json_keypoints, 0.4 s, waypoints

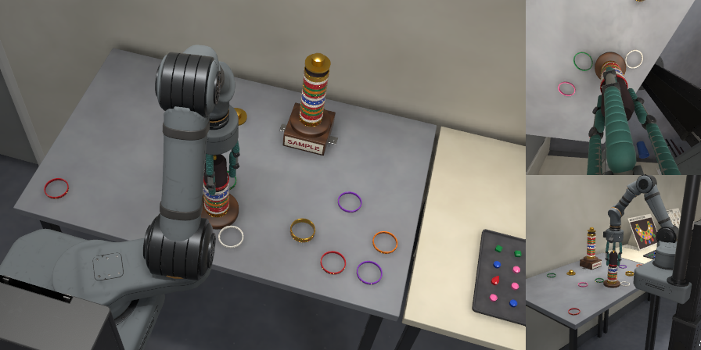R 446 -88 144, 0 0 -100, -43 -91 0, 60. Base. Camera -396 -417 1388, 57 15 -81, 29 -96 3
{"arm": {"points": [446.1, -88.0, 264.3, 462.6, -52.1, 144.2, 428.8, -124.1, 144.4]}, "base": [0.0, 0.0, 0.000]}

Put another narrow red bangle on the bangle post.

{"arm": {"points": [447.6, -89.7, 257.7, 467.9, -45.6, 137.8, 426.9, -133.0, 137.6]}, "base": [0.0, -0.2, 0.000]}
